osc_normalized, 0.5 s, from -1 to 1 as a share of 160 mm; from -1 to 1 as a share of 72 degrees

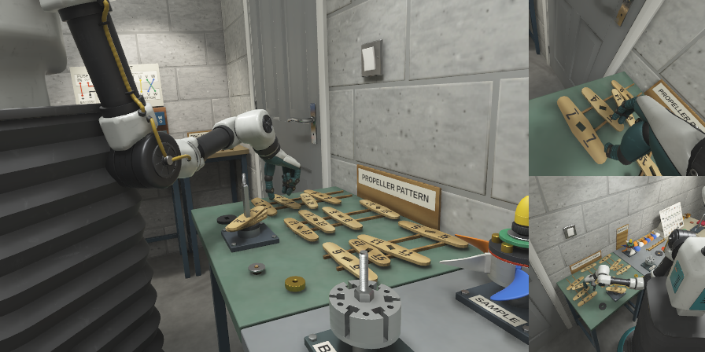R 499 -256 58, 3 10 -100, 93 -36 -1, 43, tips 15 18 124, 24 76 125, 6 76 125, -10 40 66, -22 39 59. Base. Camera -356 -632 322, 88 43 -22, 42 -90 -7

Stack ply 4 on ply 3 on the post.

[0.305, 0.012, -0.141, -0.007, 0.006, -0.194, 0.09, 0.000, 0.000, 0.000, 0.000, 0.000, 0.000, 0.000, 0.000, 0.000, 0.000, 0.000, 0.000, 0.000, 0.000, 0.000, 0.000, 0.000, 0.000]
